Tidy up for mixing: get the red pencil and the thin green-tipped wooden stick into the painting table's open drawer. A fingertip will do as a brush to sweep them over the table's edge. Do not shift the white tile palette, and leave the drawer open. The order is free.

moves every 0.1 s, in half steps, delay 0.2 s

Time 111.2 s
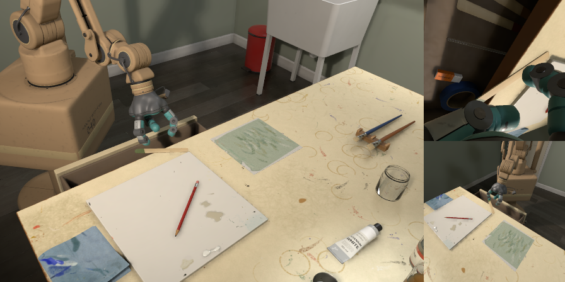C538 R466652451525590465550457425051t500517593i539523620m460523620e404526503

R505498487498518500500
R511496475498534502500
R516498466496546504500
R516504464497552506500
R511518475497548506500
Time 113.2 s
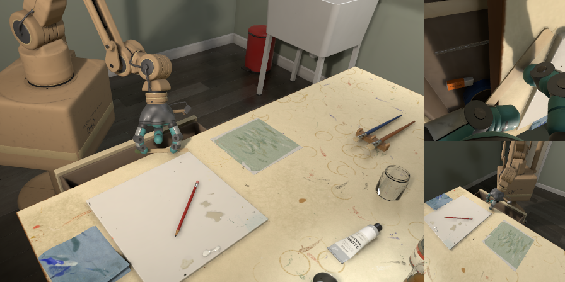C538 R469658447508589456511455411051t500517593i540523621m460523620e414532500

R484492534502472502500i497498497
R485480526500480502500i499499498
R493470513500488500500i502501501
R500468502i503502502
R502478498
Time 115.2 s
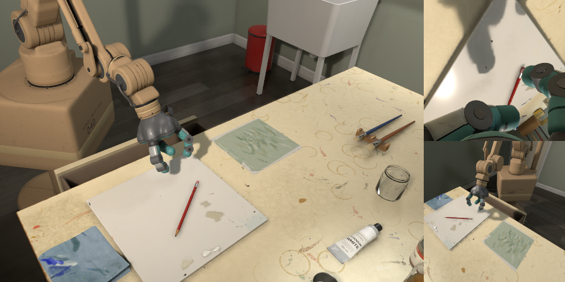C538 R483647411543586472570449450051t500517593i539522619m461523620e407536484

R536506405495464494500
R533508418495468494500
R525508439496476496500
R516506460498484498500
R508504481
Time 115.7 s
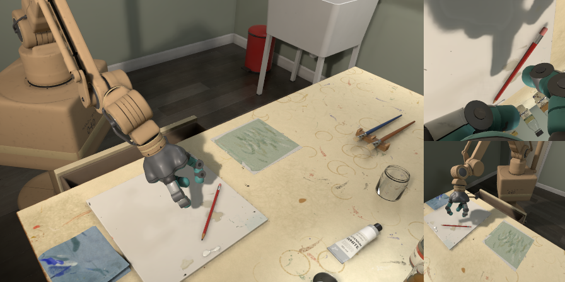C538 R492649388553583484580445475051t500517593i539522619m461523620e410550469

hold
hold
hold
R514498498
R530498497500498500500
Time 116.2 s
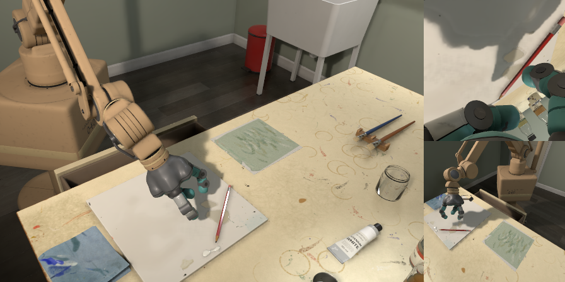C538 R493650385554583485580444478051t500517593i539522619m461523620e411552467

R550500494500496500500
R561500491
R568500492500498500500
R566500495500496498500
R550498494
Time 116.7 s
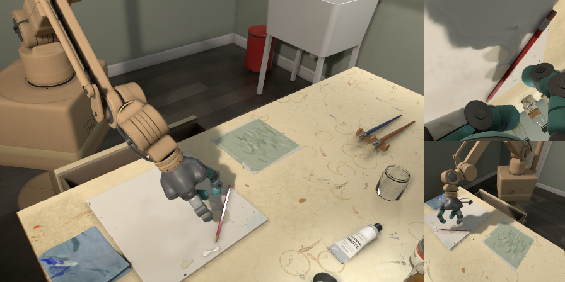C538 R504650383554583487581445479051t500517593i539522619m461523620e417559465

R534498496
R518498498498500500500
hold
hold
hold
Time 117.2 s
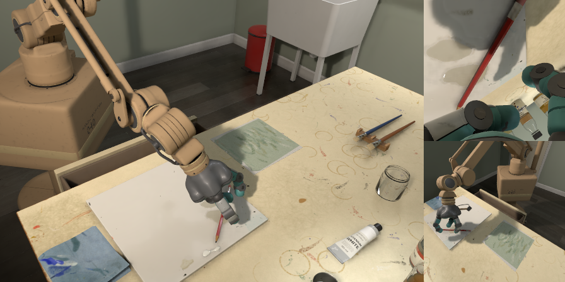C538 R514650382554583487581444481051t500517593i539522619m461523620e421564465

hold
R498516498
R496534498
R498536498
R498528500
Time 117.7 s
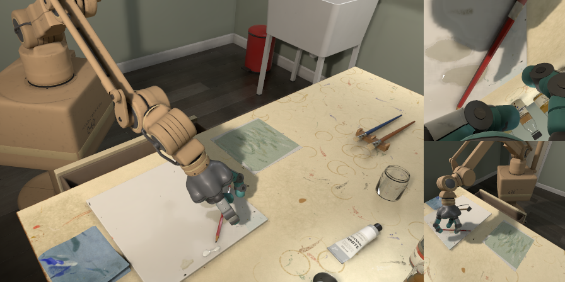C538 R514652382554583487581444481051t500517593i539522619m461523620e421566464

R490516503
R480508504
R471502507
R459500509i501500500
R447500512
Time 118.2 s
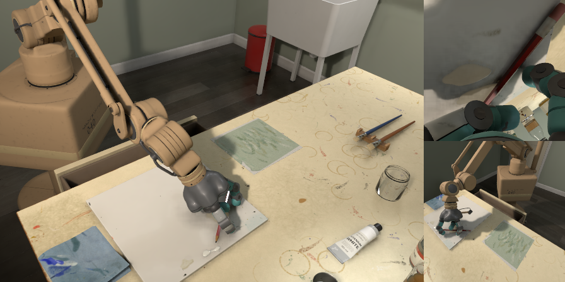C538 R511657383555583487581444481051t500517593i539523619m460523620e420566463

R435500515i500500501
R429500516
R429500516
R431500516502502502500i498499500
R438500517502508504500i497498499
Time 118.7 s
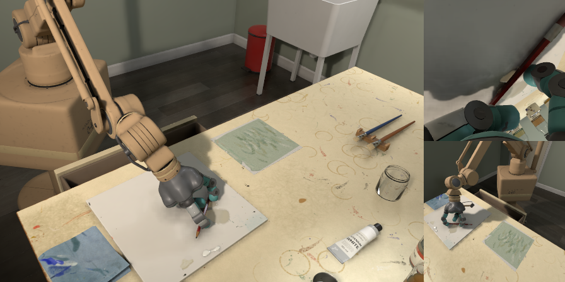C538 R495657386555583487580444481052t500517593i541523620m460523620e412556465

R449500516500520504500i496498499
R463500514500532502500i496498498
R472500515500536502500
R476500517500538504500i499499499m501499500
R476500521502538504500i502501500
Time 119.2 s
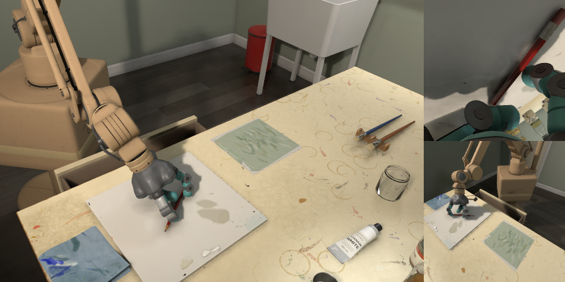C538 R482657391551583478576445467050t500517593i537522619m460523620e408548469

R478500523502538502500i504502501
R478500523500538502500m502499499
R480500522500536502500i502501501
R483500526502536502500
R483500526502538502500
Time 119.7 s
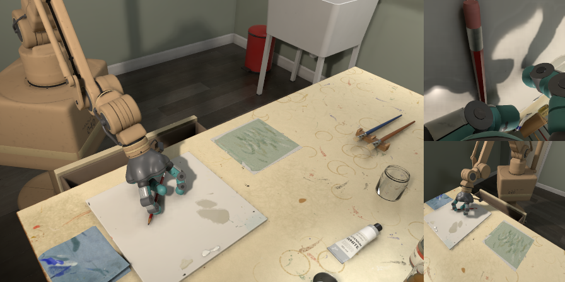C538 R475657396539584463561446442051t500517593i540523619m461523619e409543475

R487498528502538502500i499499500m499500501
R489498527502538502500m498501502
R489500529502538502500m499501501
R491500531502538502500
R493500531504538502500m501499499
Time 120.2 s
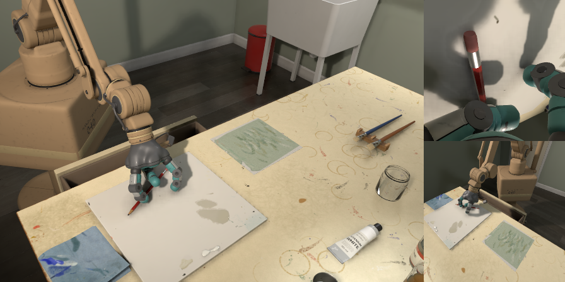C538 R471657403523585454538448424052t500517593i540523620m460523620e411540481

R496500533504536500500m502499499
R495500543502530500500m502499499
R496500553502522502500m502499499
R494500553504512502500m502499499
R493500547504504500500m501500500
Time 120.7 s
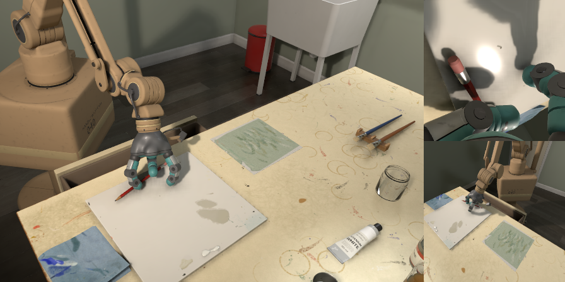C538 R470657415507587451512450414051t500517593i539523620m461522619e414538487

R495502541504500496500m499500501
R496502537505500491500
R496504535m499501501
R496502535504498496500
R496500537m499500500
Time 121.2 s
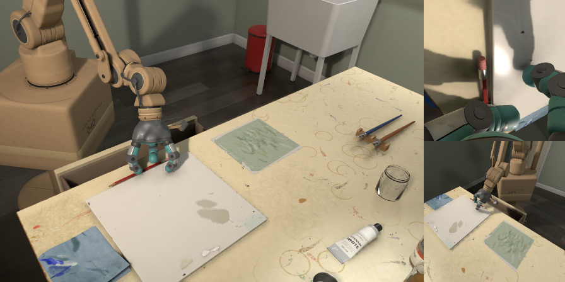C538 R468657426509588453508452412051t500517593i540523620m461523620e413535491

R496500535504500500500m501500500
R496502535502500502500m502499499
R496506533503498506500m503498499
R495508531501490508500
R493510527501480510500i497498500
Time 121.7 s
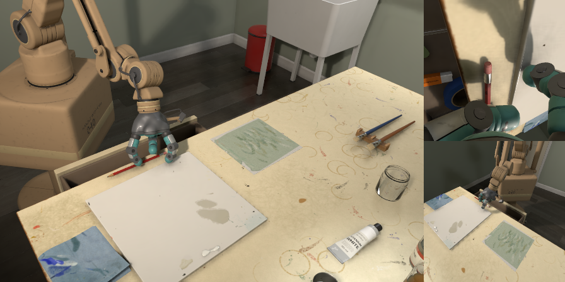C538 R467657434510588454509454412052t500517593i540523620m460523619e412533495

R494506519501472506500i498499500m501500501
R493504513502466502500
R493502507502462500500
R491502507502462500500i501500500m504498501
R487502513504466500500m505497500
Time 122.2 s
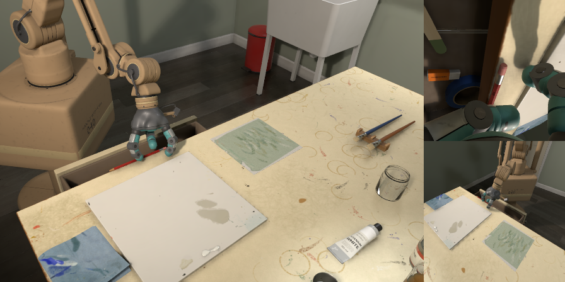C538 R466658440515589457531454417052t500517593i539522620m459524620e411532496

R482500522504472500500m506497499
R477494529504484498500m507496498
R477486531
R486472520504500498500m499501500
R496466504m496502500
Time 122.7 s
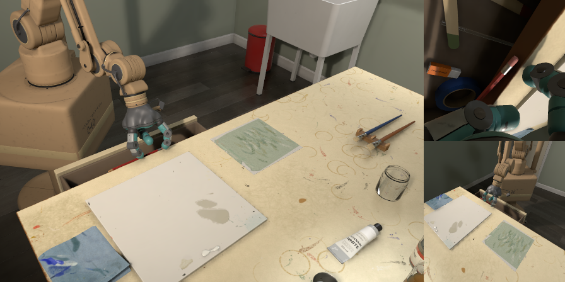C538 R461657445525590464550456425048t500517593i539523620m464521619e406528497

R502478496
R502492498m497502500
hold
hold
R500496500t500499502i498499501m501499501
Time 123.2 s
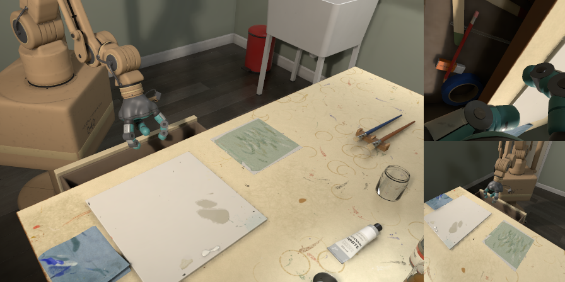C538 R460652446526590465549456425050t500517593i539523620m461522619e401526500

R502484498t500484515i485491500m515491500
R504466496t500466523i488493500m512493500
R505446493t500452522i493496499m506496499
R507432491t500459513i502501499m498501499
R509424489t500471505i507504499m493504500
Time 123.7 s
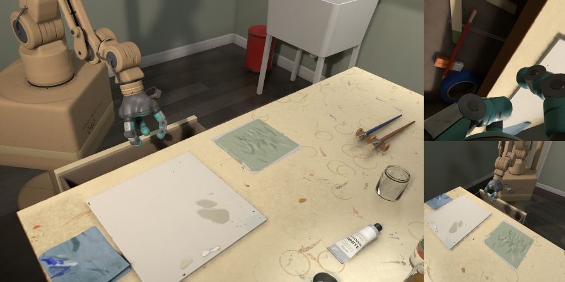C538 R461647446526590465549457425028t500496611i530517620m470517620e396522504

R509422487t500480501i510506500m491505500
R509422487t500485500i511506500m489506500
R509426489t500487500i511506500m489506500
R507442491t500488500i511506500m489506500
R505460493t500488500i511506500m489506500
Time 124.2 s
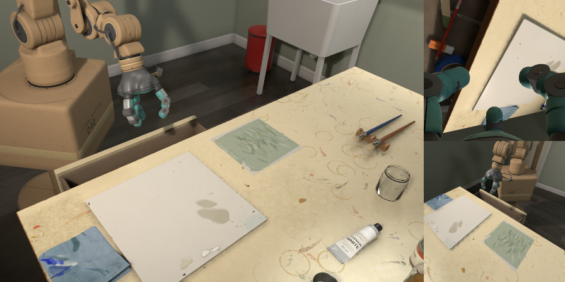C538 R463627443526590465550457425069t500454619i539523620m461522619e383517514

R504478496t500488500i511506500m489507500
Rt500488500i511506500m489507500
Rt500488500i511506500m489507500
Rt500488500i511506500m489506500
Rt500488500i511506500m489506500
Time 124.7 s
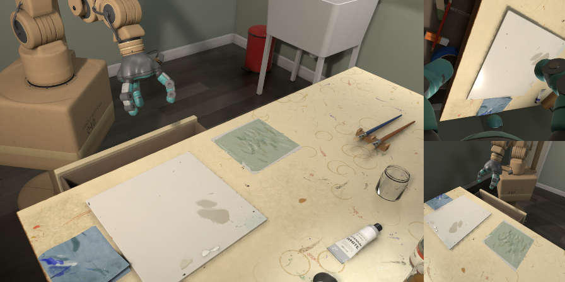C538 R464620441526590465549456425108t500435620i556532620m444532620e380517516

Rt500489500i511506500m489506500
hold
hold
Rt500499500
hold
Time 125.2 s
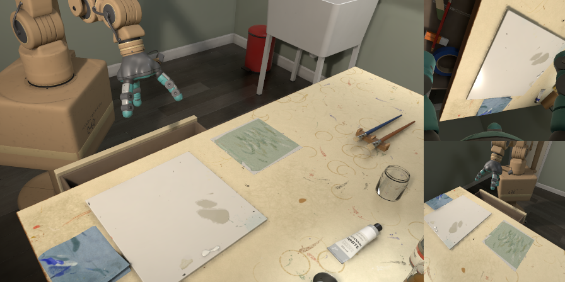C538 R464620441526590465549456425133t500420620i570540620m430540619e380517516

hold
hold
hold
hold
hold
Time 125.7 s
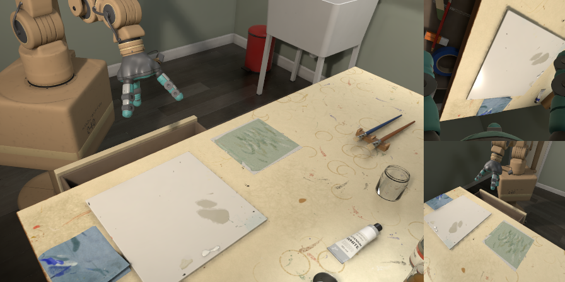C538 R464620441526590465549456425133t500420620i570540620m431540620e380517516

hold
hold
hold
hold
hold
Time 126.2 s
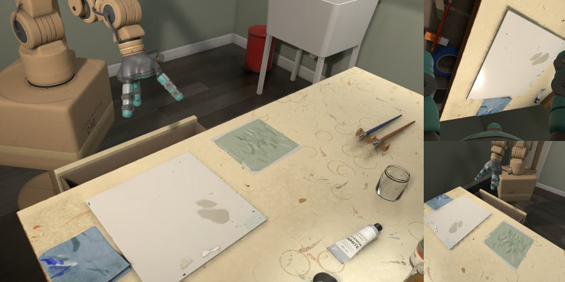C538 R464620441526590465549456425133t500420620i570540620m431540620e380517516

hold
hold
hold
hold
hold
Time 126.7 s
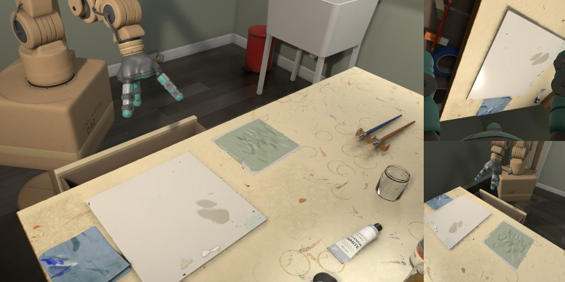C538 R464620441526590465549456425133t500420620i570540620m431540620e380517516

done
